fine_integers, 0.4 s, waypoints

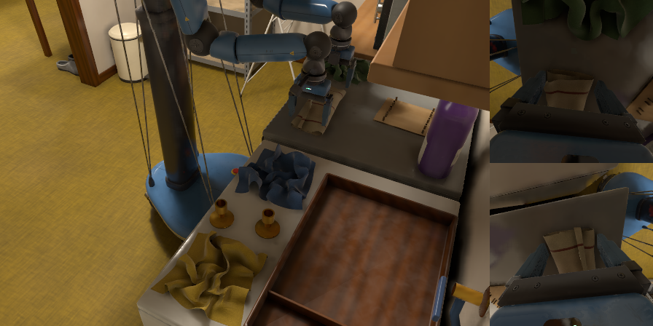R 478 -127 898, 0 0 -100, -100 1 0, 94. L 480 112 897, 0 0 -100, 100 -1 0, 94. Base. Camera 757 -1108 1610, -33 66 -67, 89 45 0
47815,-12712,89827,-22065,22345,-36,9400,48023,11191,89689,-22317,-22057,25,9400,0,0,0

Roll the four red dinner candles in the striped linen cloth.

46868,-10915,90845,-22069,22343,-34,9000,48059,11203,89663,-22315,-22057,29,9400,0,7,2
